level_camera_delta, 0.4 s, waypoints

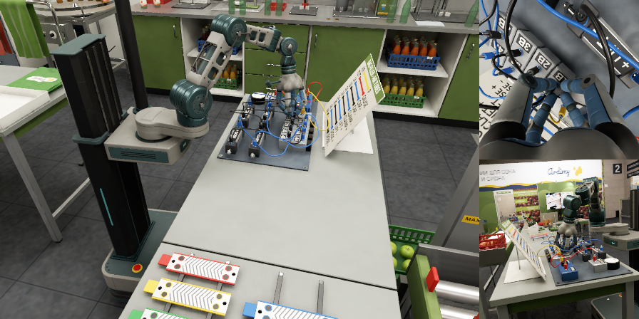R 213 658 1247, 12 96 -27, 34 21 92, 18, tips 0 -20 157, 17 0 156, 0 17 155, -20 0 157. Base. Camera 1584, 0 59 81, 100 1 0

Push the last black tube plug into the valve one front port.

R501499498504500502506t500497500i499500502m500501502r496500501 B500500500
